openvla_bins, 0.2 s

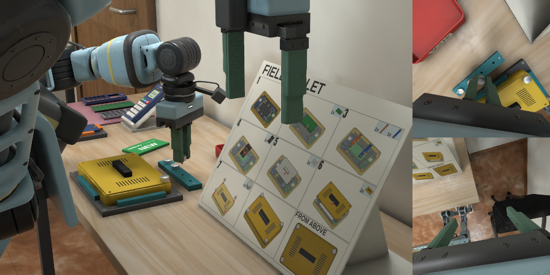R 58 -41 718, 3 95 30, 42 26 -87, 110. L -51 36 1421, 2 95 31, -50 28 -82, 16. Base. Camera 1283, -3 -95 -31

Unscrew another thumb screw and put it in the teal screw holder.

128 128 128 128 128 128 255 128 136 131 127 129 128 22 128 128 128
